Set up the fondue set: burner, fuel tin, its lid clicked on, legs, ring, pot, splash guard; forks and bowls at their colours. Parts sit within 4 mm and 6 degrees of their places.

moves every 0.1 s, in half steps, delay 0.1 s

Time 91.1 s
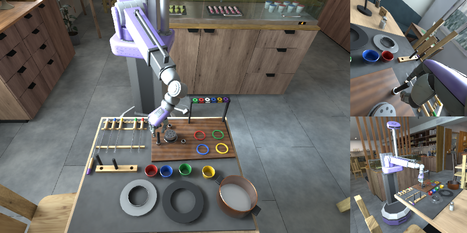C547 R485682392499600500417499445012t515526622i515570623m507534583r491532578l482532570e495626433

Rm499501503
Rm499501503
Rm500501502
R498488502m500501502
R498474502m500501501
R503466504
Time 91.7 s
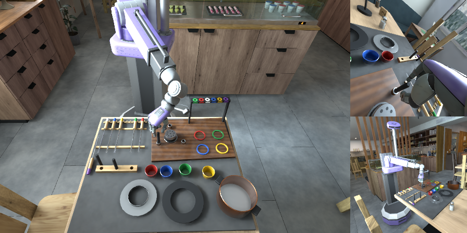C547 R485681392499600500417499445012t515526622i515569623m506536587r491531578l481532570e495624433

R507466507
R514480512
R518492515
R514504512
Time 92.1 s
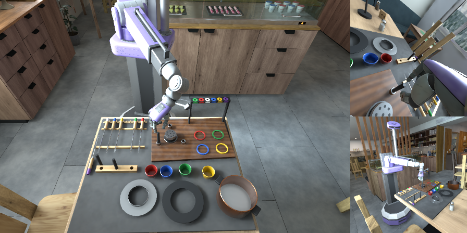C547 R488676394499600500417499444012t515526622i515569623m506536587r491531578l481532570e498621435

R505510505
R500512502
R498512500
R498512500
